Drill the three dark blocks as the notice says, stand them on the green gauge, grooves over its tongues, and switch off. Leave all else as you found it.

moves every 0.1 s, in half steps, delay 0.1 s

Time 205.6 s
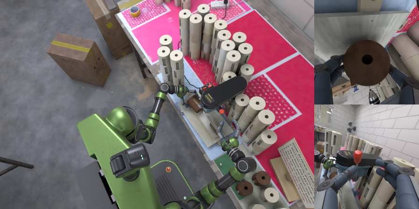C565 R563798349509502600592462492040t500471645i512528647m488528646e515839252 L520876420565566462574457552075t500546645i512454646m488455646e444841351

R547492427497542520500 L450458476518514496500
R547492427497542520500 L442460470526522493500
R547492427497542520500 L440464466532528492500
R548492429497542520500 L447466458535528492500
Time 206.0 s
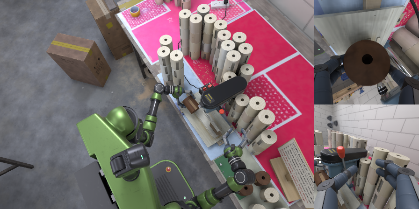C565 R572797337533507594592474470040t500471645i512528647m488528646e510841246 L512870416564568465576450541075t500546645i512454646m488455646e441842346

R548492429497544520500 L461468449535530492500
R548492429497544520500 L482470432535530492500
R548492429497544520500 L504472417535530492500
R548490429497542520500 L527474401535530492500
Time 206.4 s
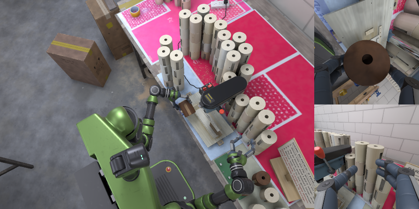C565 R581796324555515582583484447040t500471645i512528647m488528646e506842242 L506865407561573469579440515075t500546645i512454646m488455646e439843339

R547492430497542520500 L541476390535530492500
R549490432497542520500 L550476384535528492500
R549492432497544520500 L553478381534528489500
R550492430497544520500 L556478381534530489500
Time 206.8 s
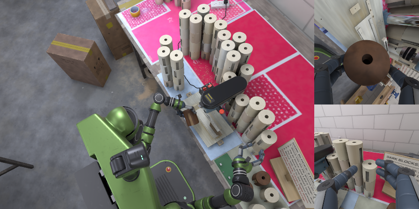C565 R590795312571524566569492428040t500471645i512528647m488528646e506842241 L513861389560576475576436488075t500546645i512454646m488455646e435843327

R549490432497544520500 L556480381534530489500
R548490433498542519500 L557482382535530492500
R545490436498540519500 L559484383535528492500
R539492444498534516500 L560488385535528492500
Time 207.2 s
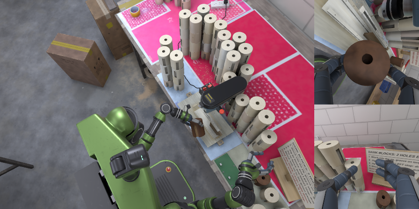C565 R599794300582535545549498413040t500471645i512528647m488528646e510841242 L523858368560578481568438461075t500546645i512454646m488455646e428842319

R532494456497528513500 L563490384533528490500
R522496469498520509500 L565492385534530489500
L568496385534530489500
R503498492499504502500 L569498386536530490500
